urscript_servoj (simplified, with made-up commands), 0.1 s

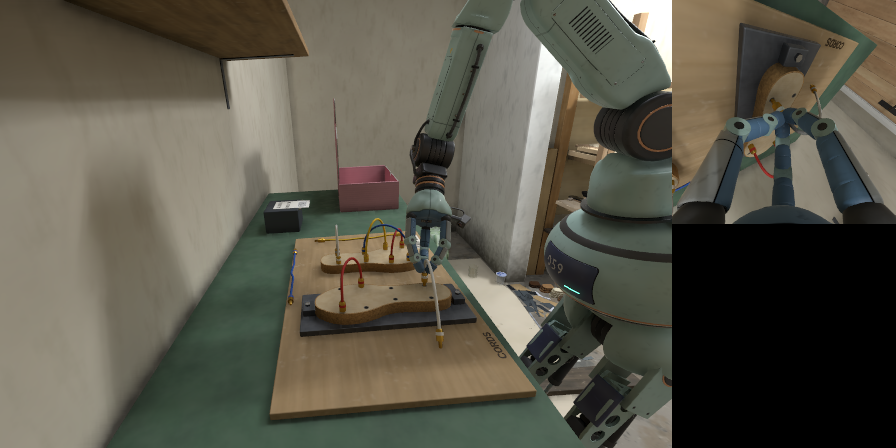R joints 15 30 128 -100 -45 17, 406 57 87, 24 63 -74, 17 72 67, 0, tips 0 -7 145, 8 1 148, -6 1 149. Torso joints 289. Base. Camera 593 605 393, -4 -93 -36, -100 6 -5
servoj([0.2687, 0.5173, 2.2397, -1.7507, -0.7886, 0.2937])
rq_move(255)
set_thumb([0.000, -0.007, 0.145])
set_index([0.008, 0.001, 0.148])
set_middle([-0.006, 0.001, 0.149])
set_torso([0.289])
set_base([0.000, 0.000, 0.0000])

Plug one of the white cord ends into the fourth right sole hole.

servoj([0.2688, 0.5219, 2.2395, -1.7464, -0.7874, 0.2878])
set_thumb([0.000, -0.003, 0.144])
set_index([-0.006, -0.004, 0.141])
set_middle([0.009, -0.005, 0.141])
set_base([0.000, 0.000, -0.0002])
